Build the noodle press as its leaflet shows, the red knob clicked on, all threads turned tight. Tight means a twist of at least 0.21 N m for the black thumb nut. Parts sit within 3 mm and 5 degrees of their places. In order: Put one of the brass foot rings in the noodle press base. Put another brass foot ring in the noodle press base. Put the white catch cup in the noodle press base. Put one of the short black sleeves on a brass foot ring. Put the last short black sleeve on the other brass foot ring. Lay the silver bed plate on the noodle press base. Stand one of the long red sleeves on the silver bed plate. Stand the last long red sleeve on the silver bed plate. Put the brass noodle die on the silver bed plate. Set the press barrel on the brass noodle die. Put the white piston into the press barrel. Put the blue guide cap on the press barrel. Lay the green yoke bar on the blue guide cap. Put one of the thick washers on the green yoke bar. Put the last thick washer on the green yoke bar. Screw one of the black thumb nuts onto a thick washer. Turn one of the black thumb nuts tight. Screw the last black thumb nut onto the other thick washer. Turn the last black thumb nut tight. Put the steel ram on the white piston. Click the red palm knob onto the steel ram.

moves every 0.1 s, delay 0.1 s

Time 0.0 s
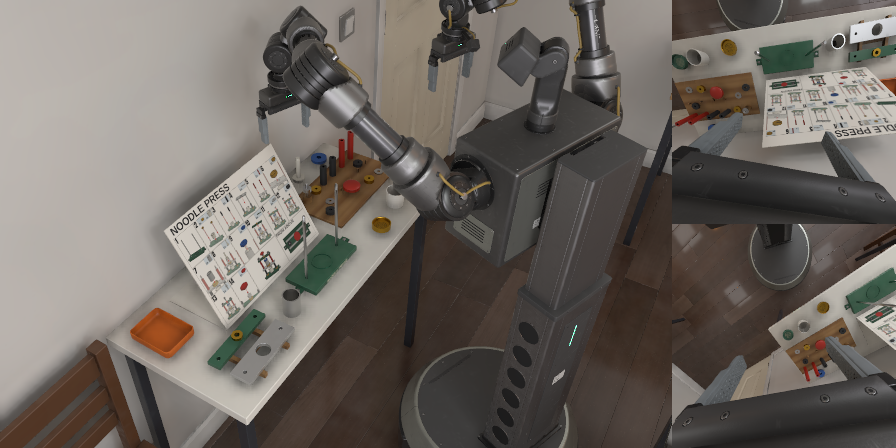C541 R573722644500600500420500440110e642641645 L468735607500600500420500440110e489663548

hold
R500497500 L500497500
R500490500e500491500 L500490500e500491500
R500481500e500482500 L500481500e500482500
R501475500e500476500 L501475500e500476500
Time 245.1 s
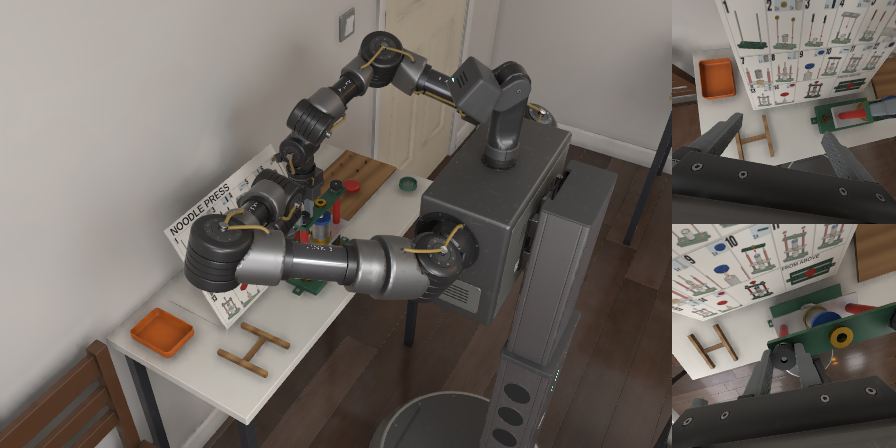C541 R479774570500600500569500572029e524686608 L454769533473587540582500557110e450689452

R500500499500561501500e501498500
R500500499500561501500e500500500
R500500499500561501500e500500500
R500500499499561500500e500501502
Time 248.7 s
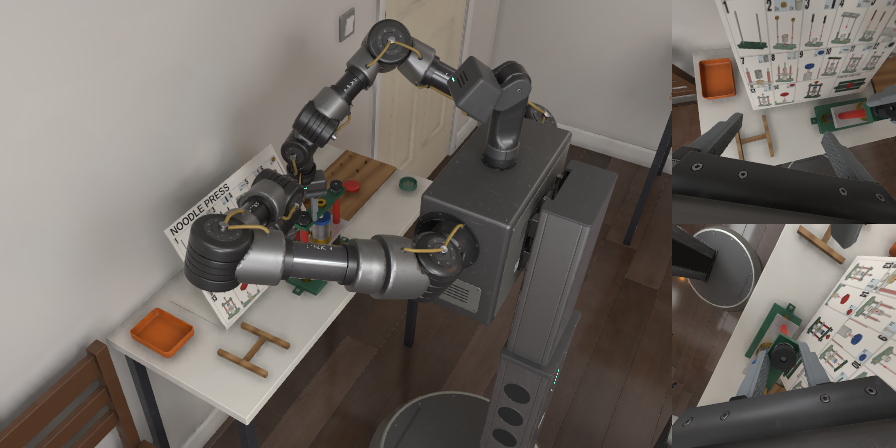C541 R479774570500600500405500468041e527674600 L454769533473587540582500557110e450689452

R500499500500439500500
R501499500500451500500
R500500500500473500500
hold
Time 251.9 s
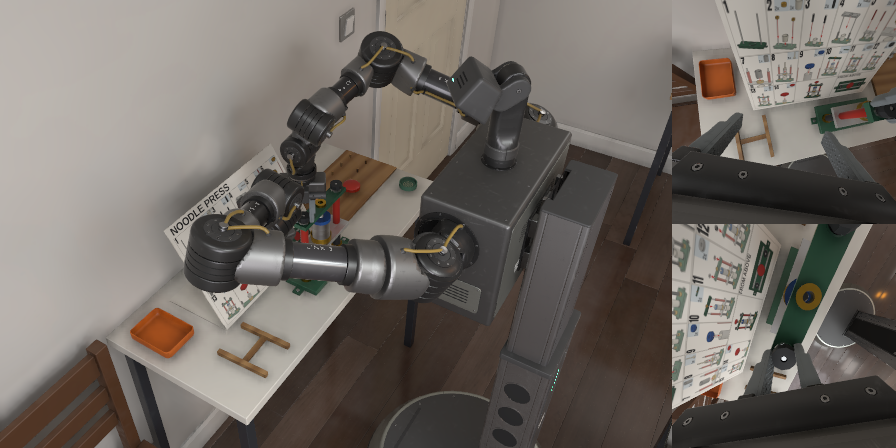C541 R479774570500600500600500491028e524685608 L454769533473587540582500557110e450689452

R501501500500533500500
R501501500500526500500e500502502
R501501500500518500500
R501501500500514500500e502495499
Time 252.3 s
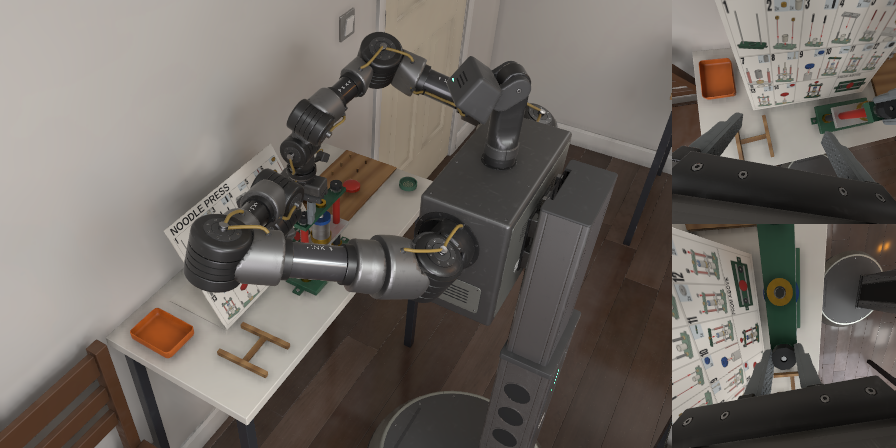C541 R479774570500600500590500457028e524686608 L454769533473587540582500557110e450689452

R500500500500500500500e500500500
R500500500500495500500
hold
hold
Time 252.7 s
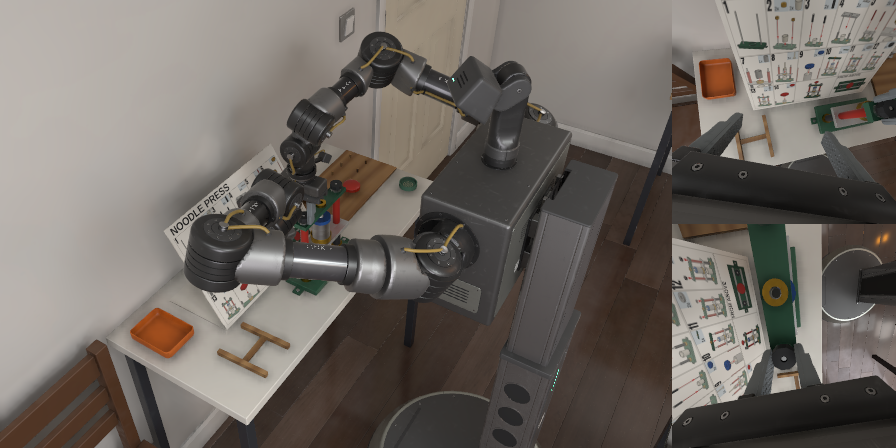C541 R479774570500600500589500455028e524686608 L454768533473587540582500557110e450689452

hold
R500500500500498500515
hold
R500500500500499500500
hold
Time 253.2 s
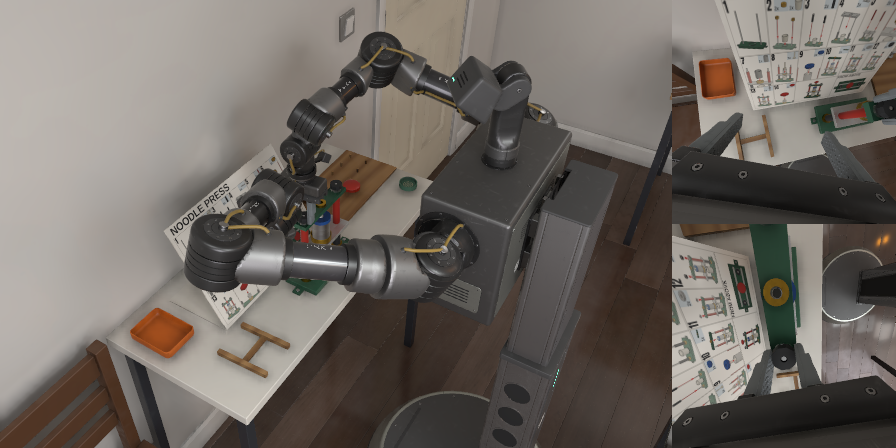C541 R479774570500600500590500457035e524686608 L454769533473587540582500557110e450689452

R501500500500499500500
R501500500500483500500
R500499500500462500500
R500493500500462500500
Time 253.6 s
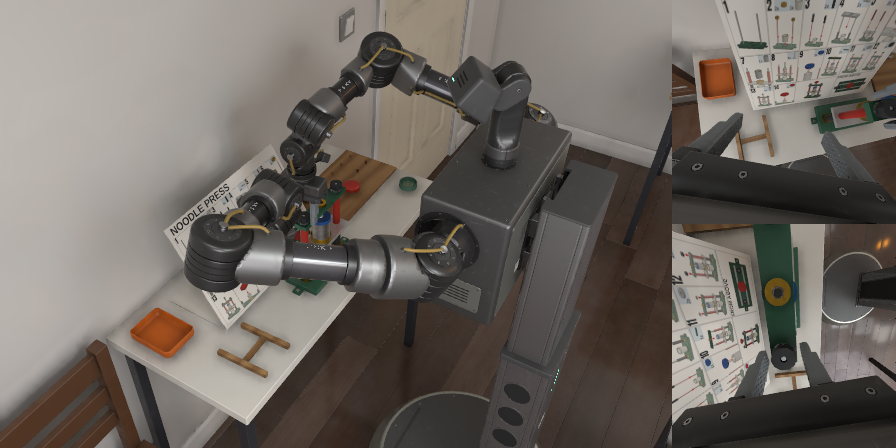C541 R479774570500600500593500464043e524686608 L454769533473587540582500557110e450689452

R500485500500479500500
R500482506500492500500
R500485516500496500503
R500491531500493500500
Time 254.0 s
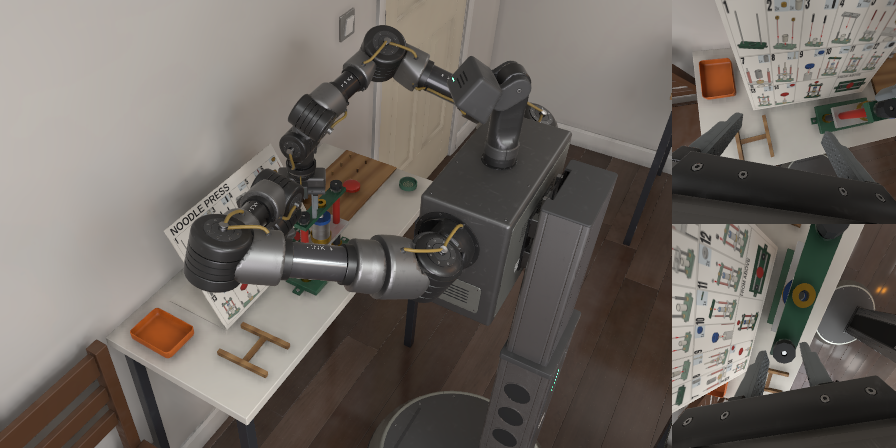C541 R479770570500600500600500498043e526681607 L454769532473587540582500557110e450689452

R500494546500489500500
R500498555500485500500e516492528
R500502559500482500500e516494528
R500507558500481500500e515498526
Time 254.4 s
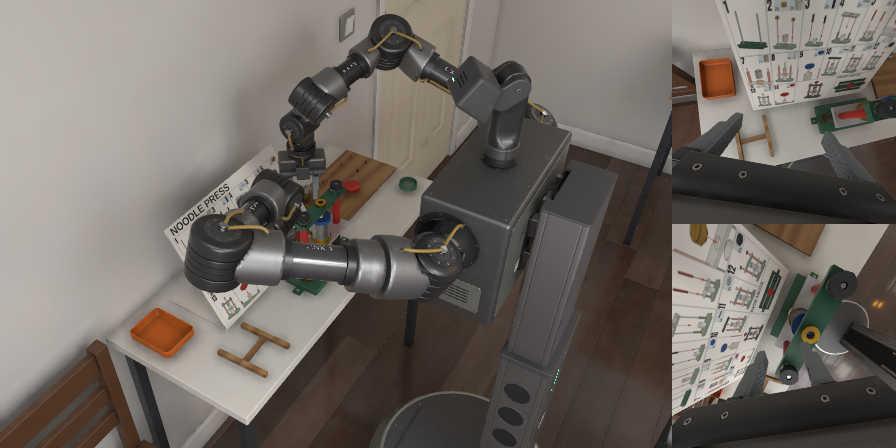C541 R479767586500600500599500512046e530678616 L454769533473587540582500557110e450689452

R500510555500480500500
R500514553500480500500
R500516551500479500500
R500520549500479500500e505515519
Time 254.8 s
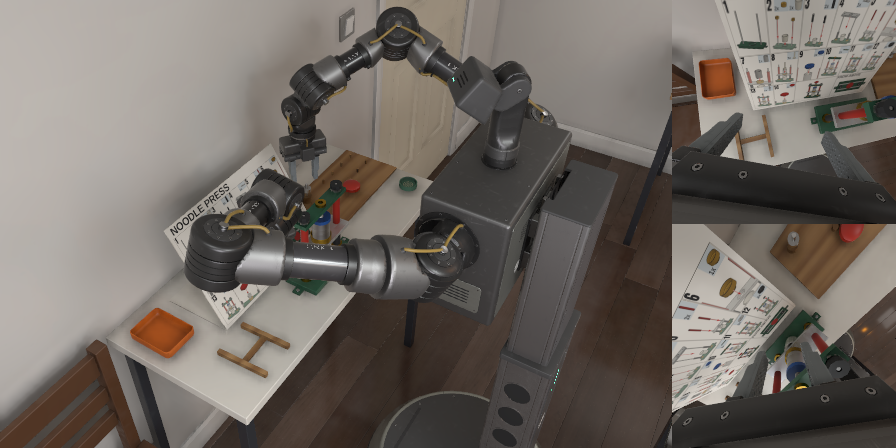C541 R479771608500600500592500538046e535679625 L454768533473587540582500557110e450689452

R499522547501479501500e504521520
R499525546501480501500e502529521
R499527545500480500500e501531518
R499531545500479500500e499535515
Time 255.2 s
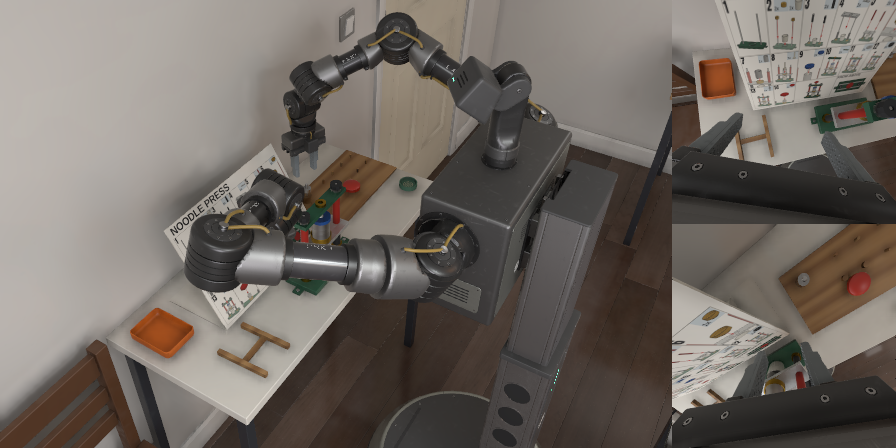C541 R478779627500600500578500563046e537686633 L454768533473587540582500557110e450689452

R498534544501479500500e498539512
R498538542501480500500e495542507
R497540538501482500500e493541502
R497538529501486501500e494539499
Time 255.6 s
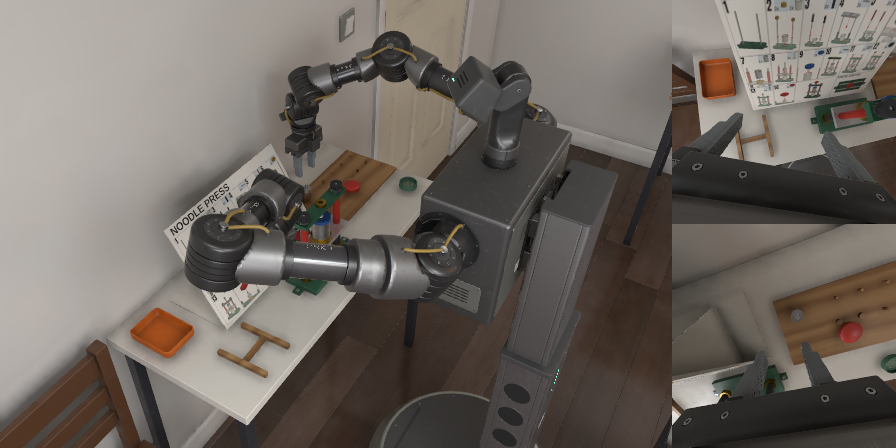C541 R478794646501600500555500583046e535705637 L454768533472587540582500557110e450689452

R498532518500490501500e495531497
R499519507500494500500e495518496
R499508502
hold
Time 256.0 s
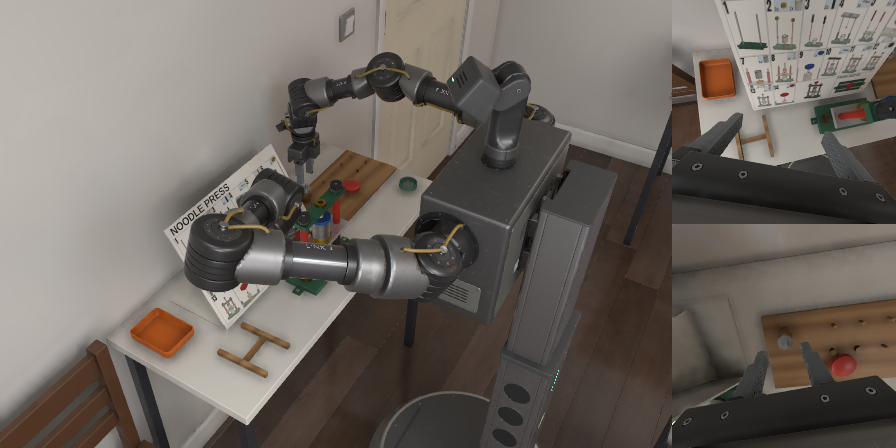C541 R477805653501600499545500589046e533714636 L454768533472587540582500557110e450689452

hold
hold
hold
R502508500500501501500
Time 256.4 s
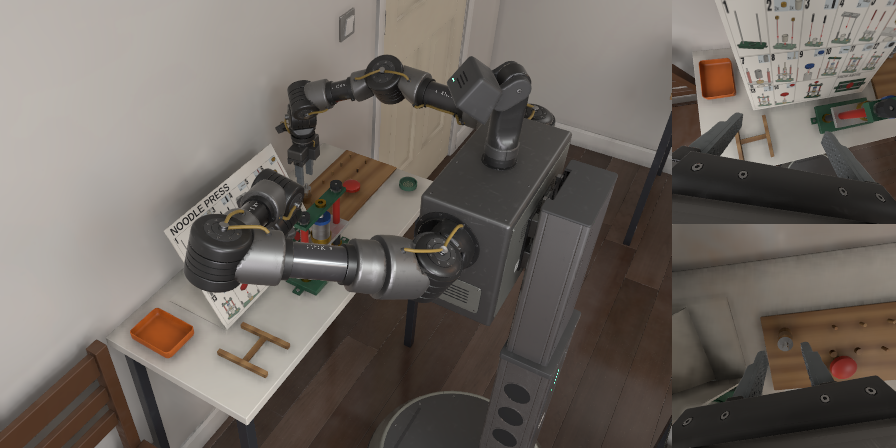C541 R477806653501600500544500590046e533714636 L454769533473587540582500557110e450689452

R504516499500502501500
R504523500
R501523500
R500520500
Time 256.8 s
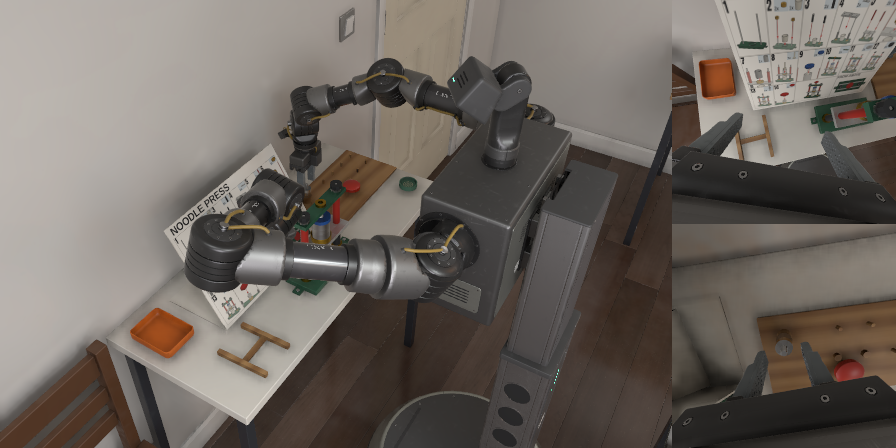C541 R478812653500600500546500589046e534717637 L454768533472587540582500557110e450689452

R500515500
R500508500
hold
hold
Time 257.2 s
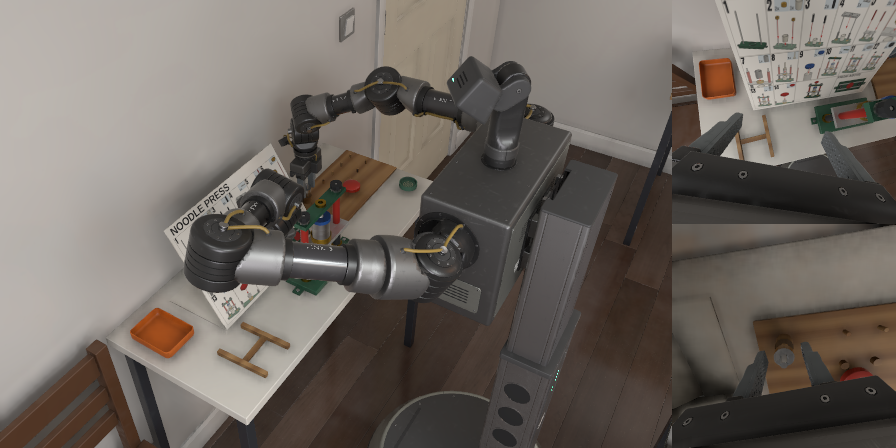C541 R478817653500600500546500589046e533722635 L454769533473587540582500557110e450689452

R500499500501500500466
hold
R500500500500500500500
hold
hold
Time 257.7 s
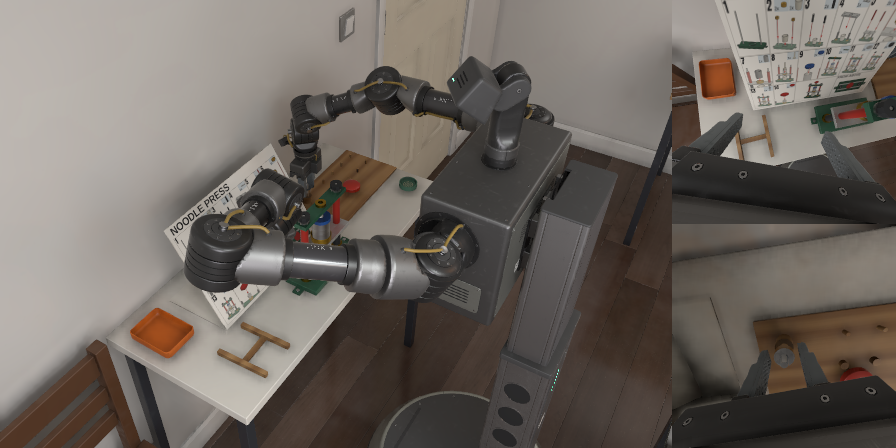C541 R478817653500600500546500589025e533722635 L454769533473587540582500557110e450689452

hold
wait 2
R501489500
R501478500
R500468500
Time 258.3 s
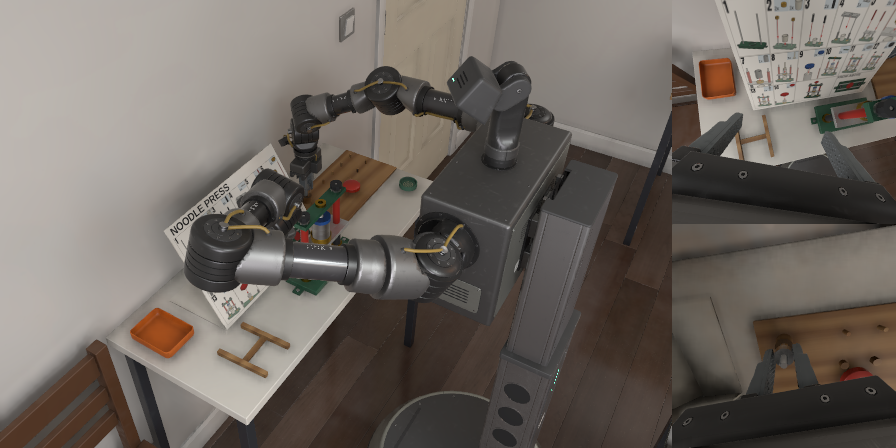C541 R478816653500600500546500589025e533722636 L454769533473587540582500557110e450689452

R500466498
R501460492500499500500
R502456484500497500500
R504454473500496500500
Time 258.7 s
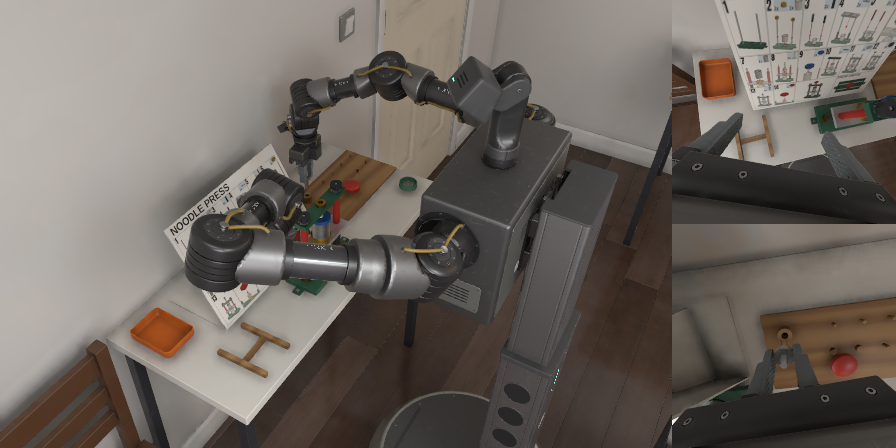C541 R478803652500600500545500589025e535712638 L454769533473587540582500557110e450689452

R507455465500496499500
R508457459499496499500
R509459456499495500500
R510461454499495500500e507463494
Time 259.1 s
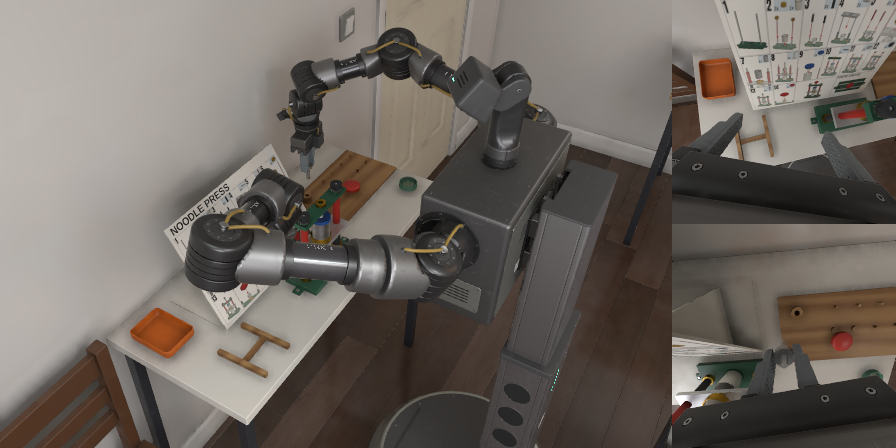C541 R480783637499600501540500592025e540695640 L454769533473587540582500557110e450689452

R511462454500495499500e505463489
R512465452500496499500e503463485
R513469449499496499500e503467484
R514473446499496500500e501472483
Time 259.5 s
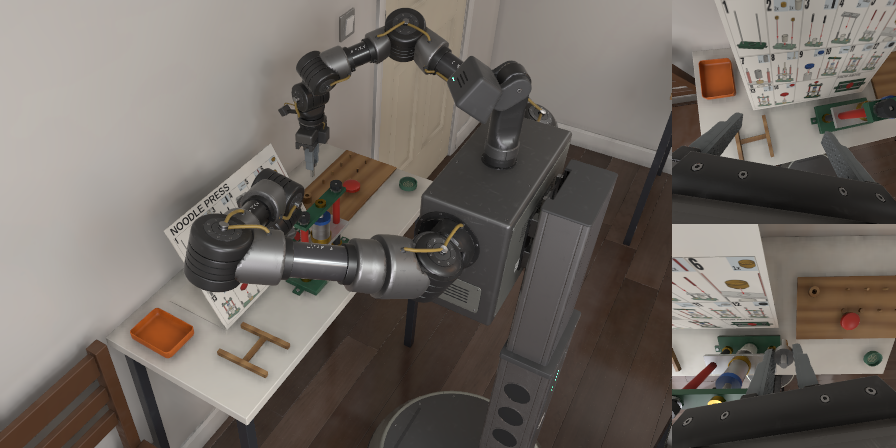C541 R484770622499600501534499594025e542684637 L454769533473587540582500557110e450689452

R514479445499496500500e498481483
R513486445499496499500e493487481
R511492447499497499500
R508497456
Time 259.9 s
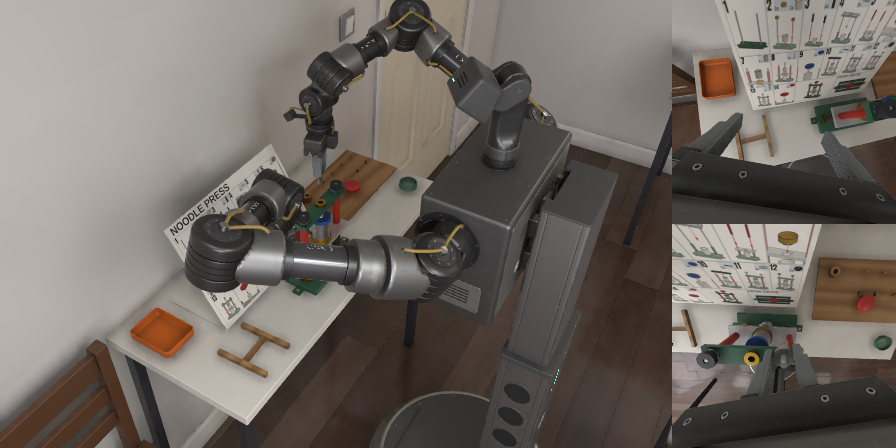C541 R489762601499600500529500596025e541675630 L454768533473587540582500557110e450689452

R505499467500499500500
R503501480
R502502488
hold
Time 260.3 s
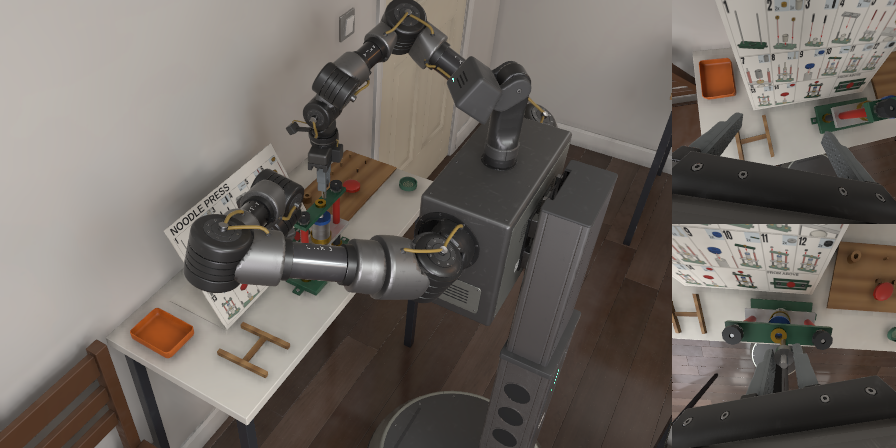C541 R492761586500600501527500596025e537674624 L454769532473587540582500557110e450689452

hold
hold
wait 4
R497501501
R494502502500499500500
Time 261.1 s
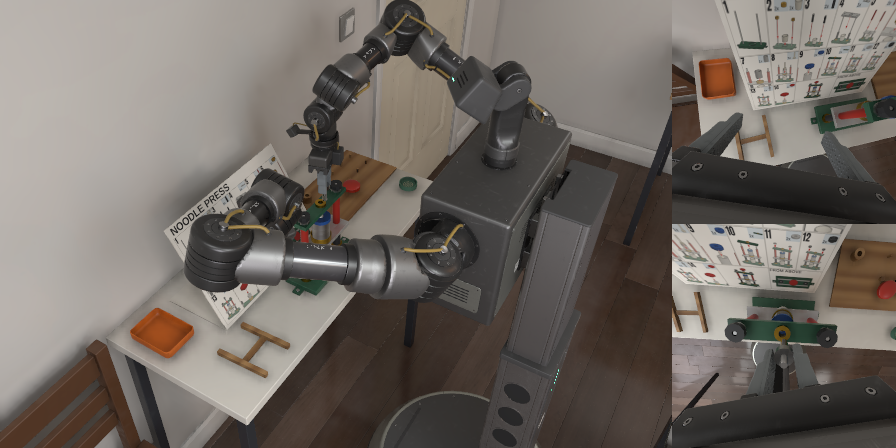C541 R492761585500600500527500596025e537674624 L454769533473587540582500557110e450689452

R493503502
R494503501
R497504500
R500505500
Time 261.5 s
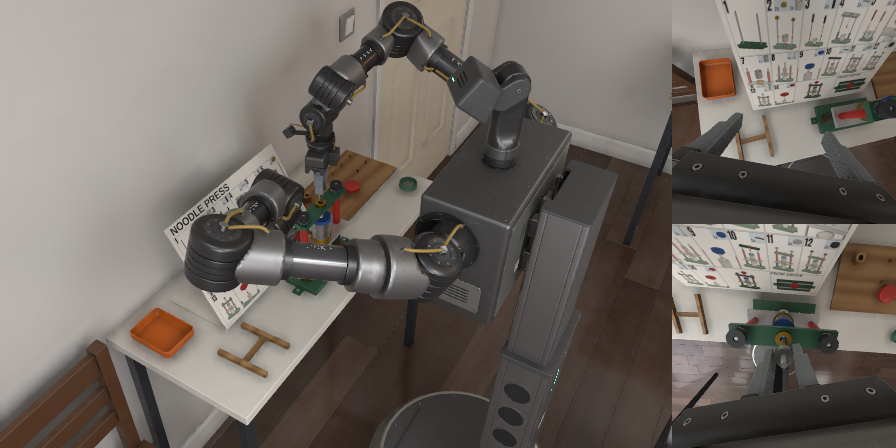C541 R489763586500600500526500596025e536675623 L454769533473587540582500557110e450689452

R501506500
R500506501
R500504501
hold
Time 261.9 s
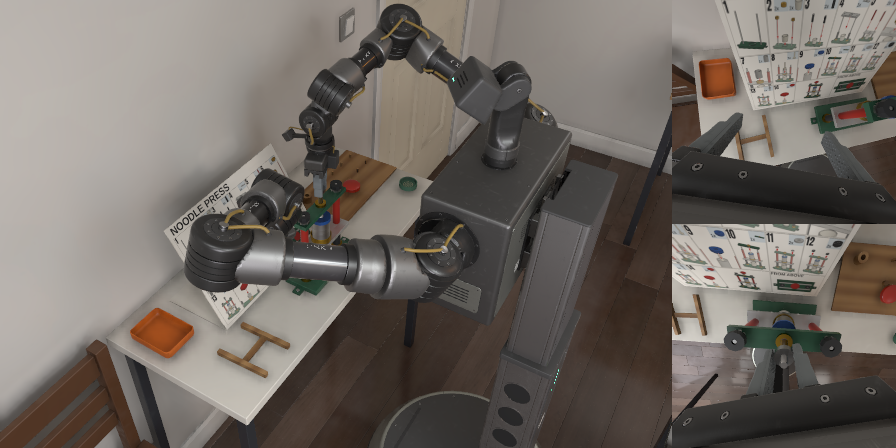C541 R489765586500600500526500596025e535677623 L454768533473587540582500557110e450689452

hold
hold
R501505500
R500511500
R500514500
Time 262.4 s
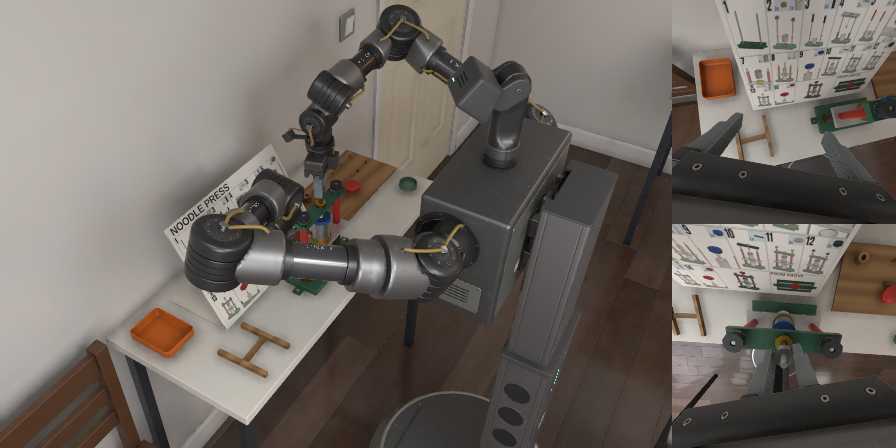C541 R489766586500600500526500596025e535677623 L454768533473587540582500557110e450689452

R500514500500500500513
hold
R501503499
hold
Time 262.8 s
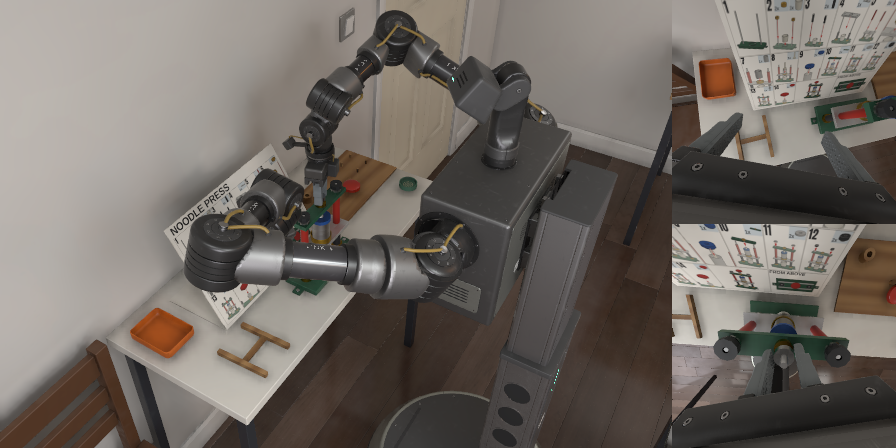C541 R489771586500600500526500596036e534681624 L454769533473587540582500557110e450689452

hold
hold
R500489500
R500479501
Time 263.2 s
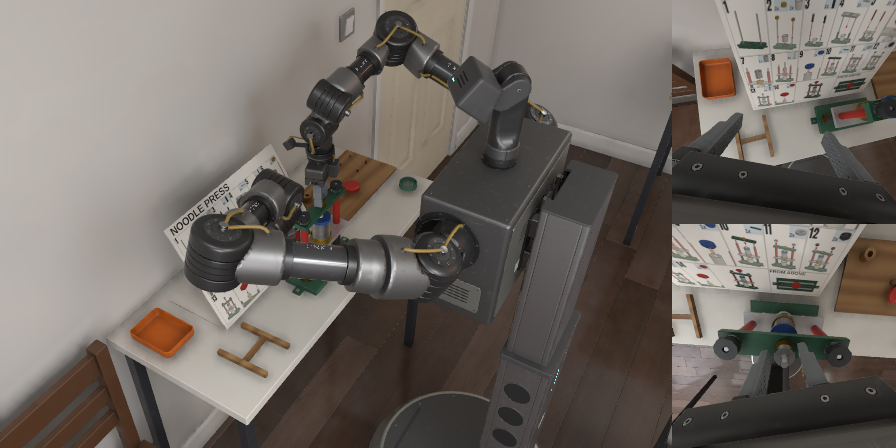C541 R489770586500600500526500596038e534680624 L454769533473587540582500557110e450689452

R501475503
R503479507
R506484519500501500500
R509488533500501500536
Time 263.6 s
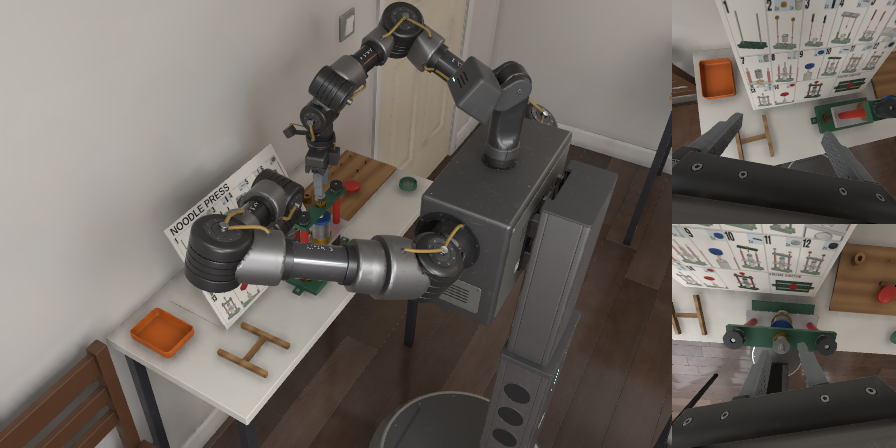C541 R490762588499600500526500596038e536676624 L454768532473587540582500557110e450689452

R513495546500502499500
R516502552500502499500e527499532
R518510553500502500500e527504533
R517516553500502500500e526509533
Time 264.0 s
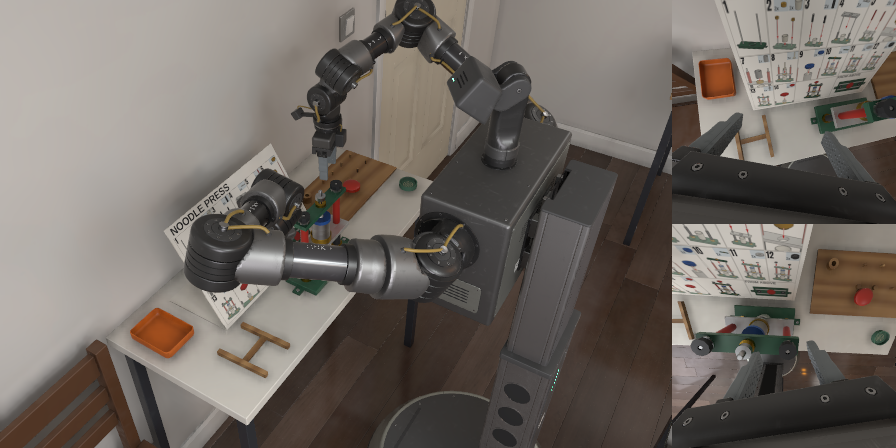C541 R495761605500600500529500596069e545674634 L454769533473587540582500557110e450689452

R516522551500502500500e522515531
R515526549500502500500e520517528
R515531547500502500500
R514533546500502500500
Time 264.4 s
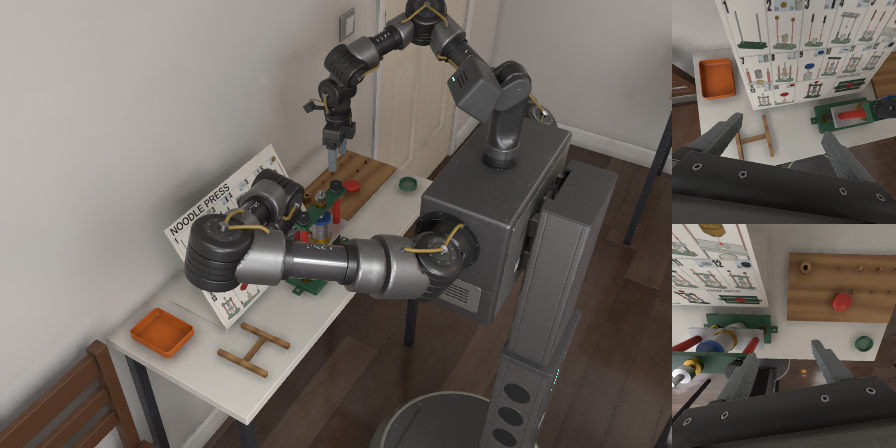C541 R502772627500600500532500595074e556681649 L454769533473587540582500557110e450689452

R513535544501502500500
R512537542501502500500
R512539540
R511540539500502500500
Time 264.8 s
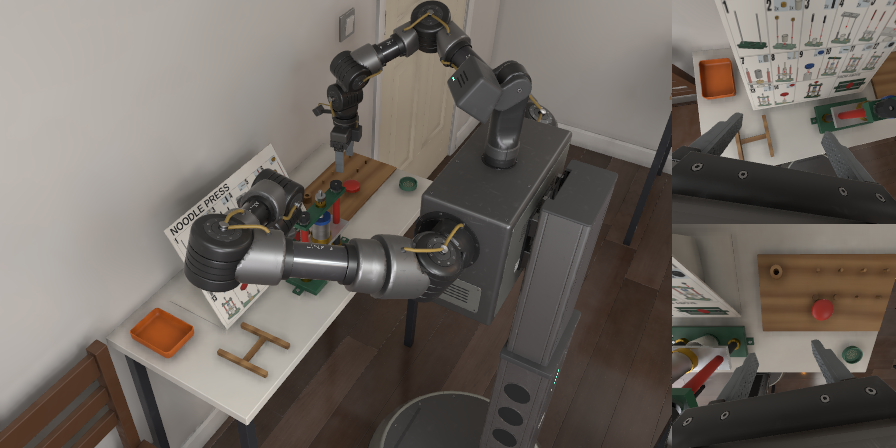C541 R506784642500600500534500594074e560689655 L454768533473587540582500557110e450689452

R511542539
R510543537e510533513
R509543534501501501500e507534510
R508542531
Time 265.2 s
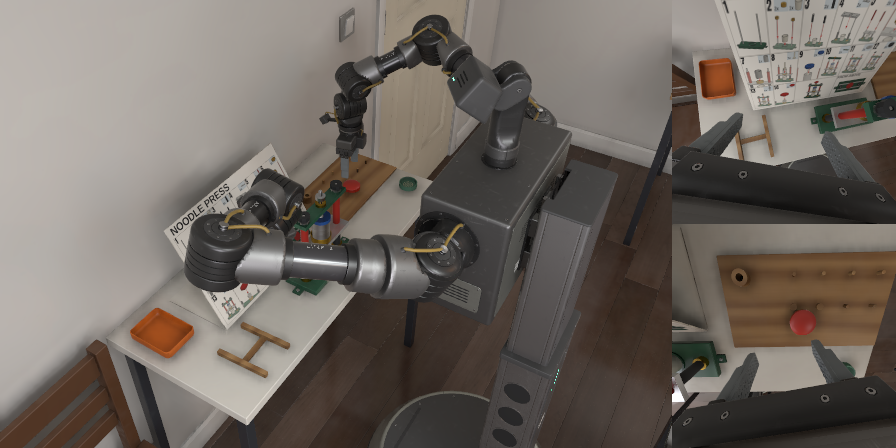C541 R510801657500600499535500594074e564700661 L454769533473587540582500557110e450689452

R506535524501501500500
R504526515
R502514507
hold
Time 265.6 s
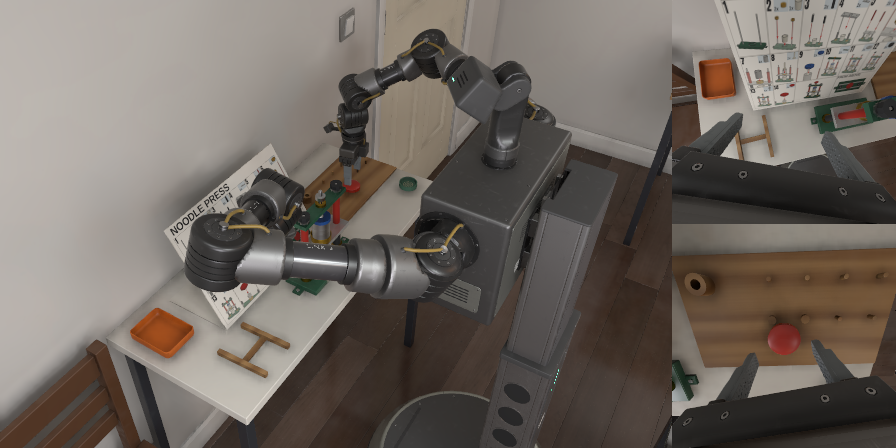C541 R513814666500600500536500593074e565711662 L454768533472587540582500557110e450689452

hold
hold
hold
R498507500
R497515500
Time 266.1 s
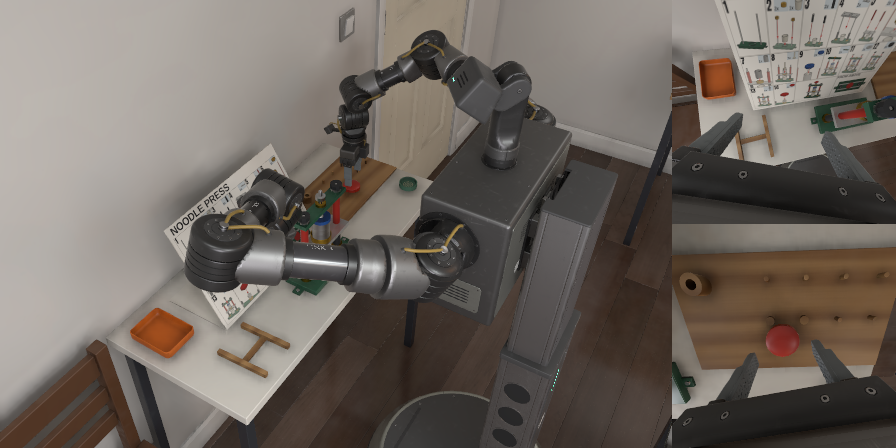C541 R513814666500600500536500593074e565712663 L454768533473587540582500557110e450689452

R498521500
R499522500
R500519500
R500514500
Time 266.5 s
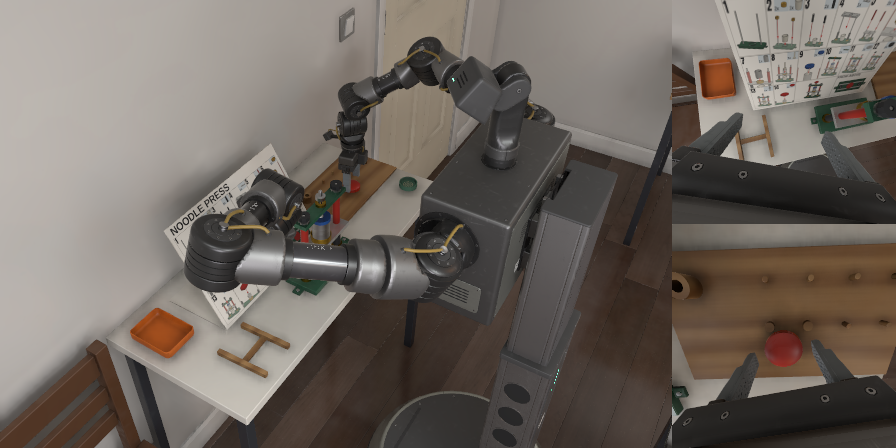C541 R512822666501600500536500593074e562718661 L454769533473587540582500557110e450689452

R500507500
hold
R500500500
R500500500500500500467
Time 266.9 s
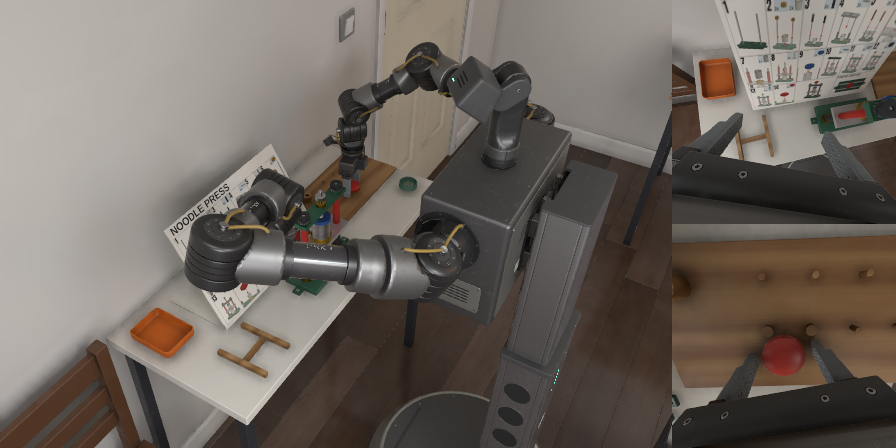C541 R512825666500600500536500593074e562719661 L454769533473587540582500557110e450689452

hold
hold
hold
hold
R500499500
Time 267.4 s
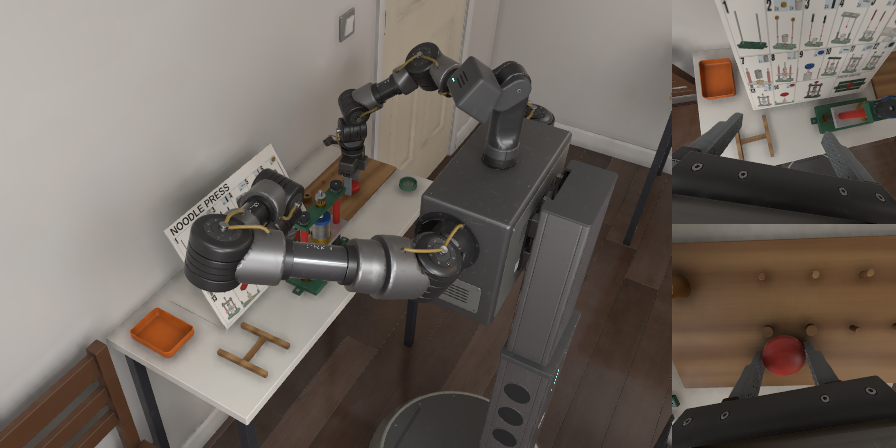C541 R512825666500600500536500593053e562719661 L454769533473587540582500557110e450689452

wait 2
R500491499
R500481498
R498470493
R498464486500499500500
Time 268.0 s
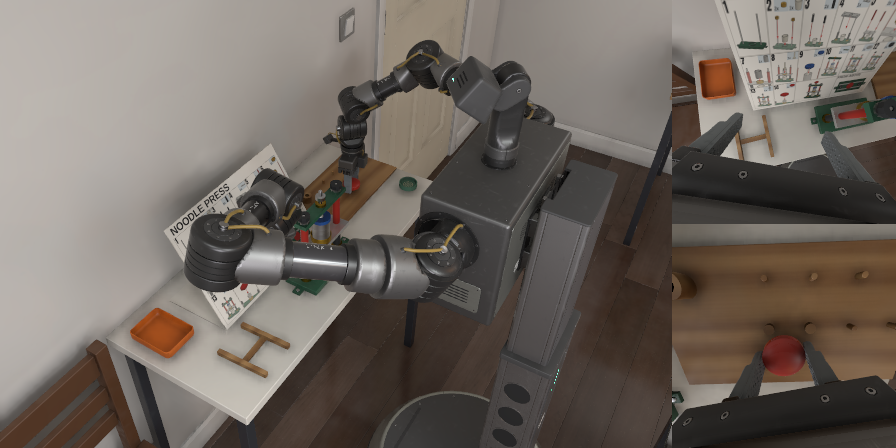C541 R512822666500600500536500593052e563717662 L454769533473587540582500557110e450689452

R497455479499498500500
R496449475499498500500
R496447471500498499500e502463496
R497447469500498499500e499463493
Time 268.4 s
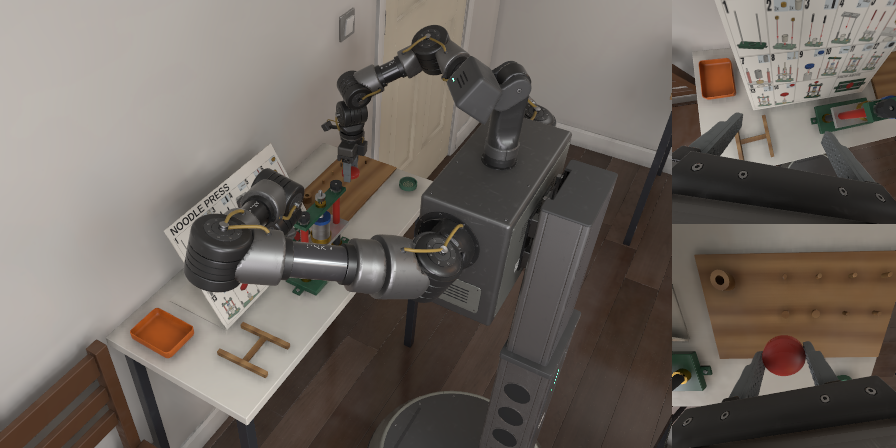C541 R511805659499600500535500594052e565706662 L454769533473587540582500557110e450689452

R498450466500498499500e498465491
R497451463499497500500
R497455458
R496460455499498499500
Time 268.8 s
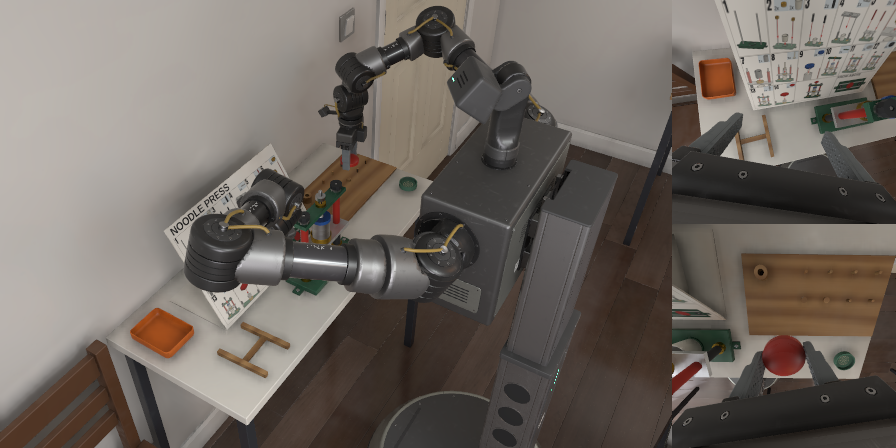C541 R509783644499600500531500595052e564690658 L454769533473587540582500557110e450689452

R495467450500498499500e483475480
R492471446e480469474
R490477444500499499500e477472470
R488481444499499499500e475480470
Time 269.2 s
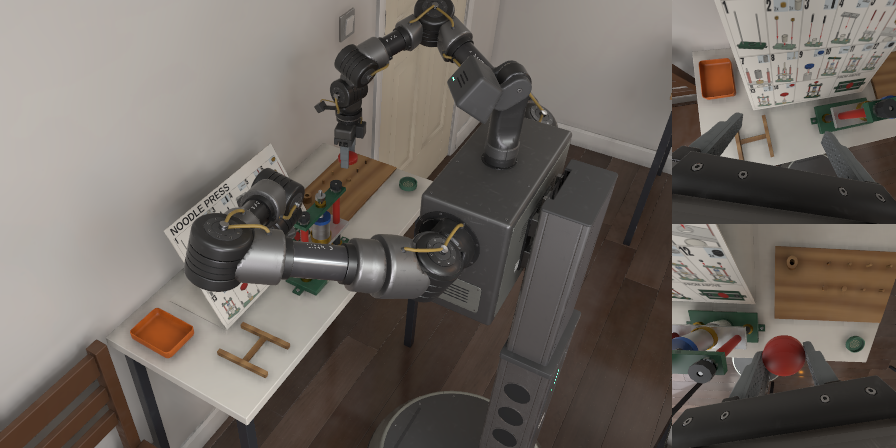C541 R507771627500600501529499596052e559682652 L454768533473587540582500557110e450689452

R486484443499498500500e472487468
R484485443
R483487445
R483488448
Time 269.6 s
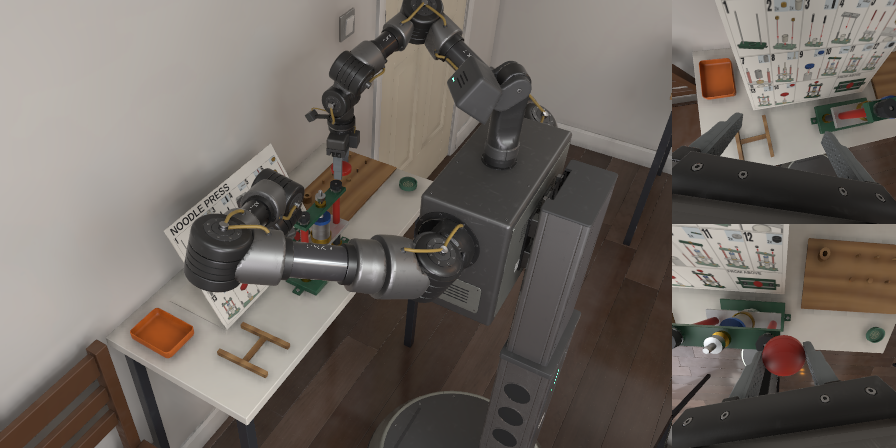C541 R502764605500600500528500596052e549675639 L454768533472587540582500557110e450689452

R485490457500499500500
R489492468
R492496481
R496498489
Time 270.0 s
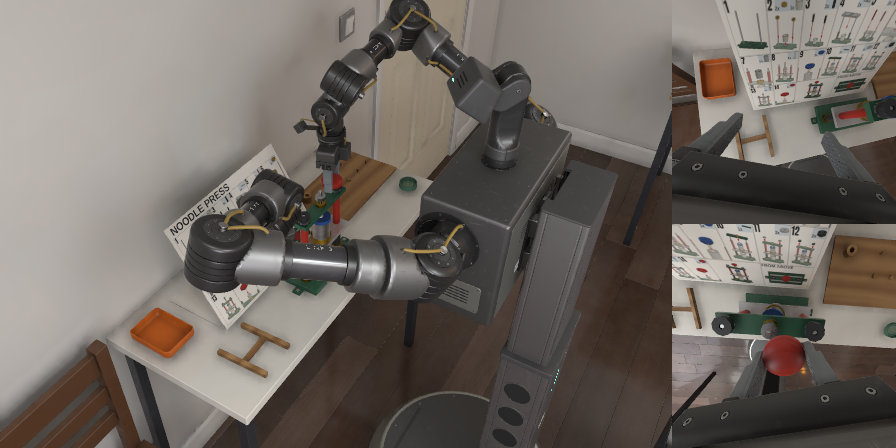C541 R496760587500600501527499596052e540673627 L454769532473587540582500557110e450689452

R498500495
hold
hold
hold
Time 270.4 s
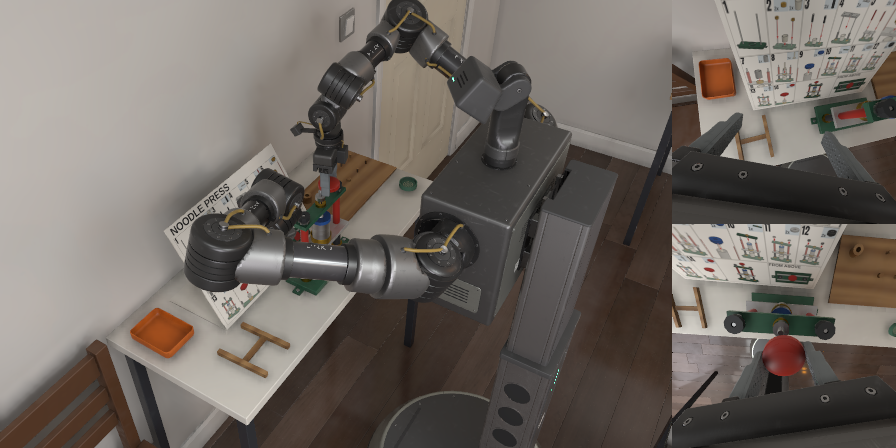C541 R495760584500600500527500596052e538673624 L454769533473587540582500557110e450689452

hold
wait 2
R493501503
R486503505
R485503505
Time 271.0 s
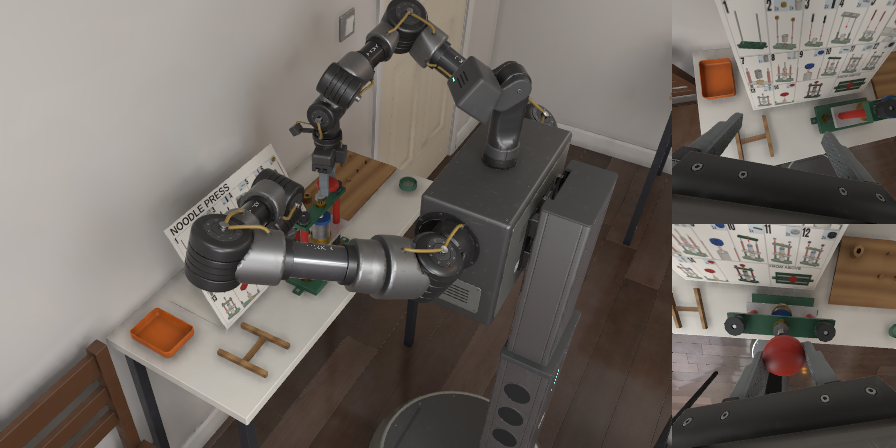C541 R493760585500600500527500596052e538673624 L454768533472587540582500557110e450689452

R489503503
R494503502
R498505501
R500506500
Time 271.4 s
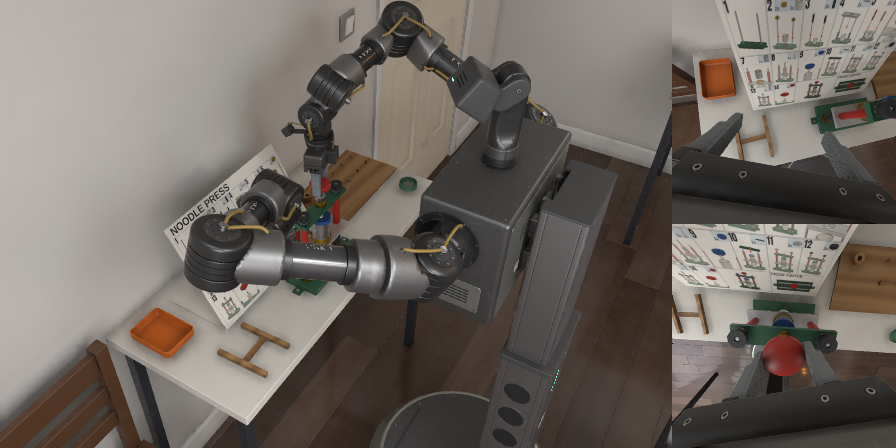C541 R489762586500600500527500596052e536674623 L454769533473587540582500557110e450689452

R501507500
hold
hold
hold
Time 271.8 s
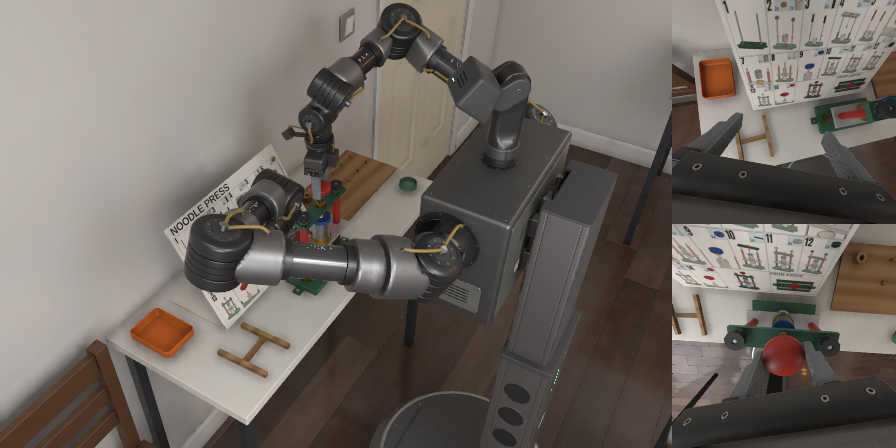C541 R489764586500600500527500596052e536676623 L454769533473587540582500557110e450689452

hold
R500502500
R500505500
R500506500
R500506500
R500506500
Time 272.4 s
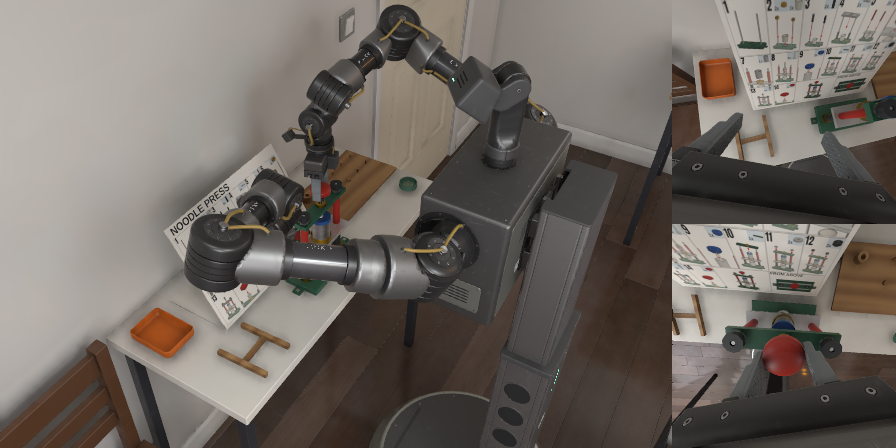C541 R489766586500600500527500596052e535677623 L454769533473587540582500557110e450689452

R501506500
R501508500
R500510500
hold
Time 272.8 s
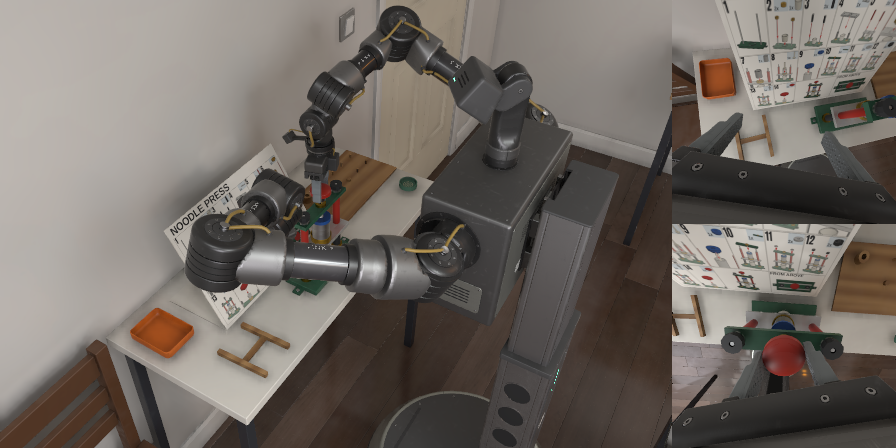C541 R489766586499600501527500596052e535678623 L454768532472587540582500557110e450689452

hold
hold
R500505500e500499499
R500501500499500499513
R500500500
